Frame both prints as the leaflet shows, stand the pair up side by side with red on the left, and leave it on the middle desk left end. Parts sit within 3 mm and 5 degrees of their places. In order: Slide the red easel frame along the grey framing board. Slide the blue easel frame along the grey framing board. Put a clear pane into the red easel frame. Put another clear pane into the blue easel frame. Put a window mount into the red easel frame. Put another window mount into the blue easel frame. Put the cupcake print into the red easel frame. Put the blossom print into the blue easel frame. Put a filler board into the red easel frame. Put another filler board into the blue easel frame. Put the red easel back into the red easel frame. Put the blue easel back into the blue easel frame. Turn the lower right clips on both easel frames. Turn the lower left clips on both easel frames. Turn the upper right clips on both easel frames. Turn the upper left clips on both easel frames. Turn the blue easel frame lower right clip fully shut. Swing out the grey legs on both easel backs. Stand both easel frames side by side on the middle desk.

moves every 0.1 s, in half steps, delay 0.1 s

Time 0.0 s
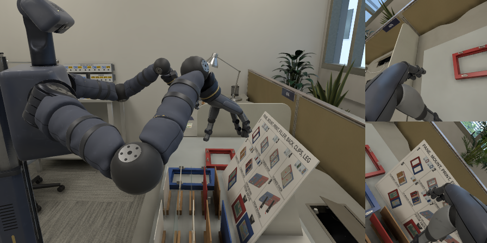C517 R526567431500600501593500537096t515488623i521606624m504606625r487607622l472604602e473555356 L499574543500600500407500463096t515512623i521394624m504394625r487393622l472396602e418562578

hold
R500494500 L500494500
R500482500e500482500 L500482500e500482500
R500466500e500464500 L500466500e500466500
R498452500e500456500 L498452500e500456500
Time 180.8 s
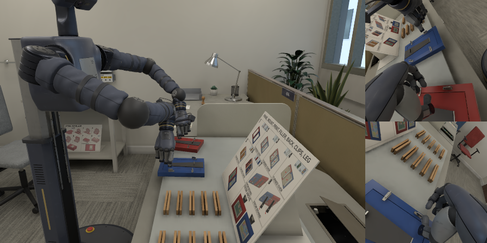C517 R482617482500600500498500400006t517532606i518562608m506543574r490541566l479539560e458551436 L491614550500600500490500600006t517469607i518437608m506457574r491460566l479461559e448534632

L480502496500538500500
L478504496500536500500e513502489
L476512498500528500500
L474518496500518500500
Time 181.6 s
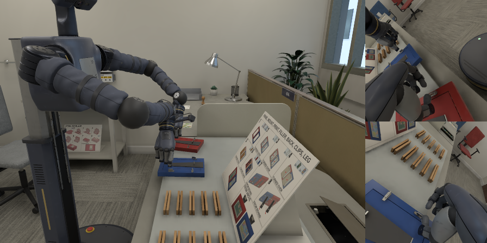C517 R482617482500600500498500400006t517532606i518562608m506543574r490541566l479539560e458551436 L483617548500600500527500596006t517469607i518437608m506457574r491460566l479461559e450536629

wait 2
R500514498 L498516502
R502528498500500498500t500504500i500496500 L498530502t500496500i500504500
R500530500t501505500i501495500 L498530502t500495500i500505500
R500522500i501495500 L500520500i500505500
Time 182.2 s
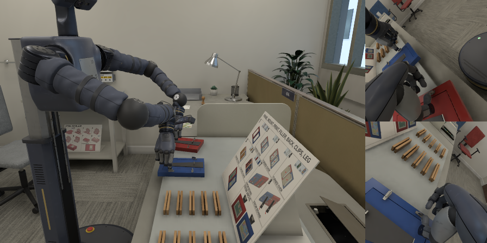C517 R482620482500600500498500400005t517532606i518561608m506543574r490541566l479539560e458552436 L482620549500600500527500596005t517468607i518438608m506457574r491460566l479461559e450538628

Rt500502500i500495500 L500510500i501505500
Rt500501500i501495500 Li501505500
R500500500t500501500i501495500 L500500500t500499500i501505500
Rt500502500i501496500 Lt500498499i500505499
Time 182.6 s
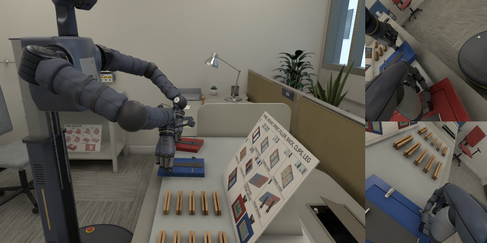C517 R482622482500600500498500400000t518537606i519555608m506543574r490541566l479539560e457553436 L482623549500600500527500596000t517464607i519444608m506457574r491460566l479461559e451539628

Rt500503500i500500499 Lt500497499i500500499
R500502502t500504500 L500502500t500496500
R500512502t500504500 L500512500t500496500
R500522500500494500500t500503498i500495498 L500520500500496500500t501497498i501505498
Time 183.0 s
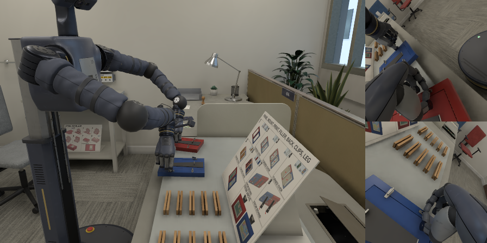C517 R483623482501600500498500400000t518539607i519554608m506543574r490541566l479539560e457553437 L482623549500600500527500596000t517461606i519446608m506457574r491460566l479461559e451539628

R500518498500466500500m500500499r500500499l500500499 L500518502502468500500t502489493i502513493m500500497r499500498l500500498
R500514498500434502500i501493498m500500498r500500498l500500498e506476477 L500518504502436500500t503482487i504520487r500500497e478486524
R500512500500414502500t500504498m500500497r500500497l500500497e508464469 L499516508502426500500t504479485i504520486m500500497l501500497
R500512504500406502500i501493498e507460463 L499516508500432502500i504520487m500500497r500500497e472496522
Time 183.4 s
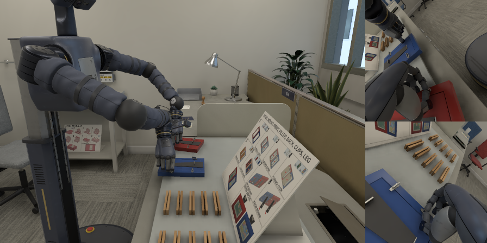C517 R483624482501600500521499402000t518538606i519554607m506543573r490541565l479539559e458551435 L483624549501600500504499600000t517461605i520447606m506457572r490460564l479461558e448538630

R498514504500402504500t500507497m500500498r500500498e503456458 L497516506500438502500m500500497r500500497l501499498e460524521
R498514502498398504500i502492497m500500498l501501499e500452452 L497516506500440502500i504520486m500500497l500500498e451540520
R498514502498400502500e496452450 L495516506500438502500m501500497r500500497l500500498
R496512500498406502500t500508496i501491496r500501499e492454452 L495516506500434502500
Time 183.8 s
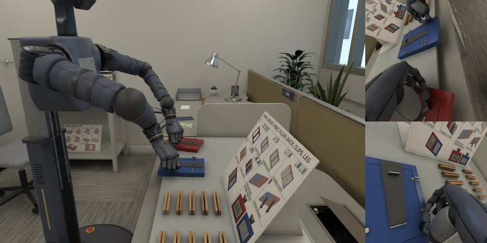C517 R483624482501600500579499438000t518538606i519554607m506544570r490540562l479539557e459541426 L483624550501600500459500591000t517461605i519447606m506457569r490460561l479460555e441540634

R496512500498410504500e479470444 L492516505502430502500m500500497r500499497l500499498
R498514500498406504500t500510496i500490496m500500499l500500499e460492425 L492516505502418502500
R496512498500408502500e456496427 L492516505502404502500m500500497l500499498
R498512496500440500500t501512495i502490496r500500499l500500499e470498454 L492516503500394502500m500499498r499499498
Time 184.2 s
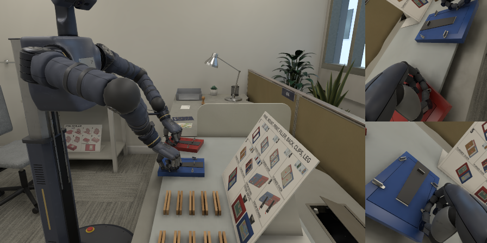C517 R483624483500600500600500501000t518538605i519553606m507543569r490541562l479540556e455534413 L482624550500600500420500560000t517461605i519447606m506456565r491459558l479459553e433549635

R498514498500480502500t500512494i501489494m500500499l500500499e487508485 L492516503500400500500
R496512498498518502500t499513493i501488493r500500499e492530501 L494516500500434500500
R496508496498540502500t500510495i502491495e497540512 L496516500502476502500
R498500496500540502500t500503499i500497499e501528514 L498514500502516504500m500499499r500498499l500499499
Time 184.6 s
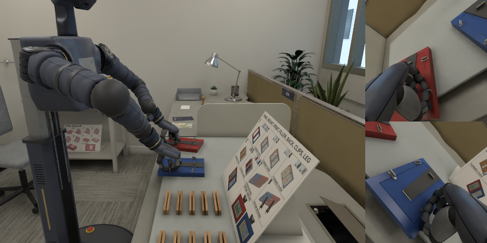C517 R483624483501600501597499524000t518538606i519553607m507543568r490541561l479540555e451535408 L481624551501600499400501504000t516461605i519446607m506456563r490458556l478459552e432562628

R498492496500528500500t501498500i500501500m500500501r500500501l500500501 L498510500502540504500t504483489i503516489r500499500
R500490498t501497500i500503500 L502502500502540502500t501494497i501506497m500501500l501500500
R502494500500504500500t501495500i500504500 L504492500500526500500t500501500i500499500m500501501r500501500l500501501
R502498500t500494500i499507500 L504490500500512500500t499503500i500497500r500501500
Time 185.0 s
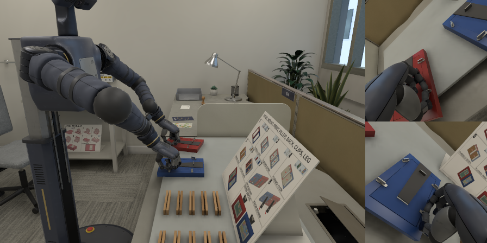C517 R482623482501600500600499500000t519537606i519554607m507543568r490541561l478540555e451539410 L482624551500600500402500520000t517461605i520447606m506455563r490457556l478458551e432558631

R500498500t499496500i499507500m500500502r500500502l500500501 L500494502t499504500i499496500
R500488500i499505500m500500504r500499503l501499503 Lt499505500i499495500
R500476500m500499503 L500498500t501504501i499494501m500501505r500501504l501500502
R500466502m500500502r500500502l500499503 L500488500t501503501i499495501m500501507l501501506
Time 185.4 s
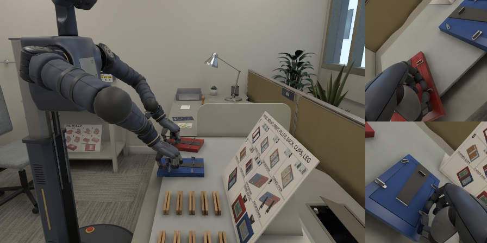C517 R482622482500600500600500499005t518532606i518561607m507543570r490541563l478540557e451538409 L482623551500600500403500525000t516465605i519443607m506456564r490458556l478459552e432556632

R500462504500502500500m500500502r500500502e506478500 L502476504m500501507r500501507
R502460504500504500500l500500501e508474501 L508466521500502500500m500500506l500501502
R504462504500506500500 L516462543500504500500t501501500m500499503r500500504l500500502
R504466504500506500500 L521460556500504500500m500500502r500500502l500500502
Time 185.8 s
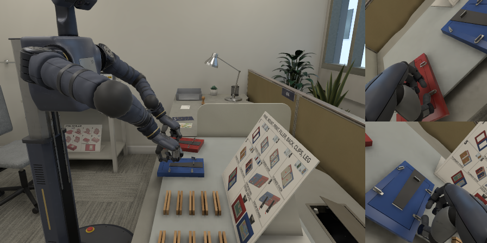C517 R482614483501600500600500498005t518532606i518562608m507543573r490540566l478539560e452534409 L483618553500600500403500526004t517468606i518438608m506457571r490460563l478460557e432553634

R502472504500504500500 L523462560500504500500m500499502r500500502l501501502
R502478502500504500500 L523466560500506500500l500500501
R502484502500504500500 L523470562500506500500r500500501l501500501
R502490502 L521476558500504500500l500500501
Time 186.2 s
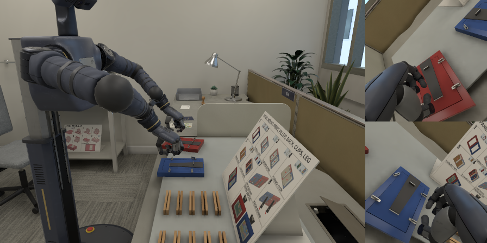C517 R483607483501600500600499494005t518532606i518562608m507543574r490540566l479539560e452531409 L487610565500600500404500529006t518468606i518438608m506456574r490460565l479461559e427540641

L518482553500504500500
L513490531
hold
L500502500
